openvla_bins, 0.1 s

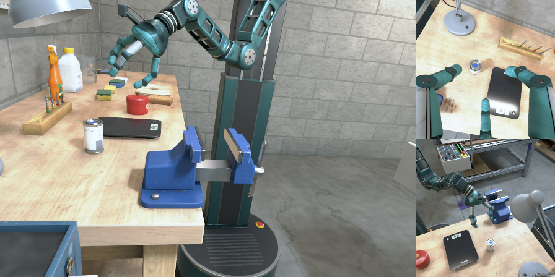R -226 -176 710, -69 70 18, 2 -22 98, 90, tips 0 -58 153, 44 26 153, -44 26 153. Camera 1212, 11 -93 -36

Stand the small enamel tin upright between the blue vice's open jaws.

122 135 127 127 124 118 141 128 130 128 126 127 128 130 127 128
